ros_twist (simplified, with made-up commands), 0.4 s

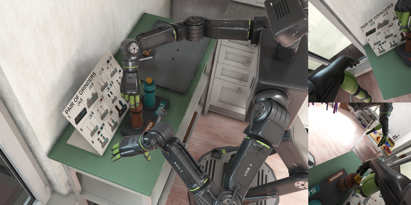R 542 99 994, 1 -1 -100, -23 97 -1, 33, tips 15 23 124, 24 71 125, 6 71 125, -10 40 66, -21 39 60. L 475 370 1024, 0 0 -100, -100 0 0, 96, tips 15 12 123, 21 -106 124, 4 -106 125, -13 -107 122, -28 -104 102. Base. Camera 260 935 2085, 15 -60 -78, -97 -23 0

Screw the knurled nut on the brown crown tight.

right_twist: {linear: {x: 0.001, y: 0.000, z: 0.002}, angular: {x: 0.01, y: 0.01, z: 0.05}}
right_gripper: {position: 0.033}
right_thumb: {thumb_x: 0.000, thumb_y: 0.000, thumb_z: 0.000}
right_index: {index_x: 0.000, index_y: 0.000, index_z: 0.000}
right_middle: {middle_x: 0.000, middle_y: 0.000, middle_z: 0.000}
right_ring: {ring_x: 0.000, ring_y: 0.000, ring_z: 0.000}
right_little: {little_x: 0.000, little_y: 0.000, little_z: 0.000}
left_twist: {linear: {x: -0.001, y: -0.001, z: 0.001}, angular: {x: 0.00, y: 0.00, z: 0.00}}
left_gripper: {position: 0.096}
left_thumb: {thumb_x: 0.000, thumb_y: 0.000, thumb_z: 0.000}
left_index: {index_x: 0.000, index_y: 0.000, index_z: 0.000}
left_middle: {middle_x: 0.000, middle_y: 0.000, middle_z: 0.000}
left_ring: {ring_x: 0.000, ring_y: 0.000, ring_z: 0.000}
left_little: {little_x: 0.000, little_y: 0.000, little_z: 0.000}
cmd_vel: {linear: {x: 0.000, y: 0.000}, angular: {z: 0.000}}
